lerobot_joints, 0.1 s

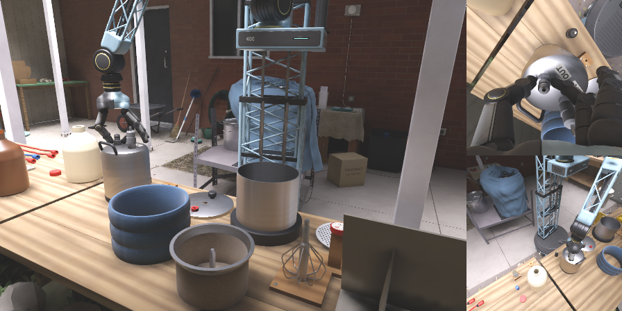R joints 26 68 -24 95 51 29 155, 542 -464 224, 0 0 -100, -53 84 1, 25, tips 0 -26 176, 30 104 172, 0 22 178, -30 102 173. Torso joints 823. Camera 1492 298 507, -91 -29 -29, -31 95 1
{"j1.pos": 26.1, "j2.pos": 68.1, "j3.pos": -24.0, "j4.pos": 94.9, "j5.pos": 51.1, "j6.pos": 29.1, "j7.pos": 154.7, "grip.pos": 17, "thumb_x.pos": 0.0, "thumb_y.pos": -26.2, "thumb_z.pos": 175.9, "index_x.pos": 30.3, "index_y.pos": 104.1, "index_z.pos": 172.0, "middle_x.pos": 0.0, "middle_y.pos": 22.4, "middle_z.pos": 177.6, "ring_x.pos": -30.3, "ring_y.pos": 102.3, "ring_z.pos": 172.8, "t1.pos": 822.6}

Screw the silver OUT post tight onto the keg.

{"j1.pos": 25.6, "j2.pos": 68.3, "j3.pos": -24.5, "j4.pos": 94.9, "j5.pos": 51.9, "j6.pos": 29.3, "j7.pos": 156.9, "grip.pos": 17, "thumb_x.pos": 0.0, "thumb_y.pos": -26.6, "thumb_z.pos": 175.7, "index_x.pos": 30.3, "index_y.pos": 106.3, "index_z.pos": 170.6, "middle_x.pos": 0.0, "middle_y.pos": 22.6, "middle_z.pos": 177.2, "ring_x.pos": -30.3, "ring_y.pos": 104.2, "ring_z.pos": 171.5, "t1.pos": 822.6}
